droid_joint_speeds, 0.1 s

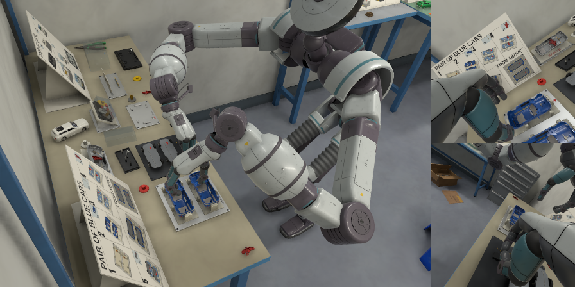R joints 113 40 -78 106 102 -62 -31, 670 11 37, -3 3 -100, -2 100 3, 0, tips 24 48 133, 27 68 135, 9 55 83. L joints 93 48 -38 116 50 -98 44, 757 242 144, 0 0 -100, -100 -1 0, 60, tips 21 -17 153, 34 -98 155, 10 -98 154. Torso joints 288. Base. Camera 1028 878 998, -35 -62 -70, -90 44 5

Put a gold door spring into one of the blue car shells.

[0.08, -0.10, 0.00, -0.55, 0.25, -0.14, -0.46, 1.00, 0.000, 0.000, 0.000, 0.000, 0.000, 0.000, 0.000, 0.000, 0.000, -0.02, 0.01, 0.00, 0.00, -0.01, 0.02, 0.00, 0.49, 0.000, 0.000, 0.000, 0.000, 0.000, 0.000, 0.000, 0.000, 0.000, 0.010, 0.000, 0.000, 0.00]
